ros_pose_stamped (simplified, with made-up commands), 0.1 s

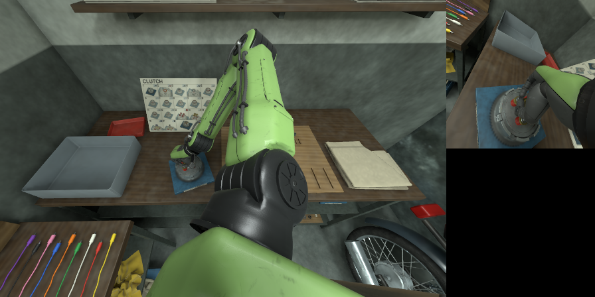R 383 -315 97, 0 0 -100, 100 7 0, 0, tips 17 35 107, 19 55 109, 6 44 71, -10 41 63. Base. Head -66 52. Camera 80 -69 670, 25 -56 -79, -91 -41 0
pose: {position: {x: 0.3832, y: -0.3154, z: 0.0968}, orientation: {x: -0.681, y: -0.733, z: 0.002, w: 0.001}}
gripper: {position: 0.0000}
thumb: {thumb_x: 0.0167, thumb_y: 0.0346, thumb_z: 0.1071}
index: {index_x: 0.0187, index_y: 0.0545, index_z: 0.1085}
middle: {middle_x: 0.0064, middle_y: 0.0444, middle_z: 0.0706}
ring: {ring_x: -0.0096, ring_y: 0.0414, ring_z: 0.0630}
base: {forward: 0.0000, left: 0.0000, turn_left: 0.000}
head: {pan: -1.153, tilt: 0.909}

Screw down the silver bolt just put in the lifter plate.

pose: {position: {x: 0.3831, y: -0.3155, z: 0.0963}, orientation: {x: -0.681, y: -0.732, z: 0.001, w: 0.001}}
gripper: {position: 0.0001}
thumb: {thumb_x: 0.0187, thumb_y: 0.0346, thumb_z: 0.1061}
index: {index_x: 0.0187, index_y: 0.0565, index_z: 0.1085}
ring: {ring_x: -0.0096, ring_y: 0.0414, ring_z: 0.0622}
